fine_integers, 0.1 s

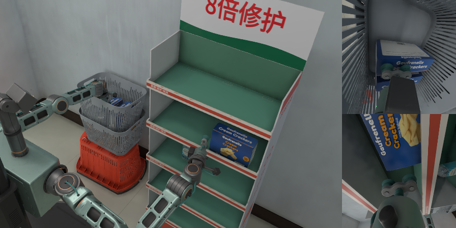R 489 -633 992, 98 21 0, 0 0 -100, 40. L 788 186 607, 24 1 -97, 97 1 24, 0. Camera -457 -984 1991, 66 37 -65, 52 -85 5
48917,-63259,99202,-13029,10515,-10571,4000,78829,18564,60717,20875,21089,2670,0

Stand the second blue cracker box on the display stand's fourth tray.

48147,-57917,99577,-13396,9793,-9847,4000,77390,18522,60427,21297,21510,1855,0
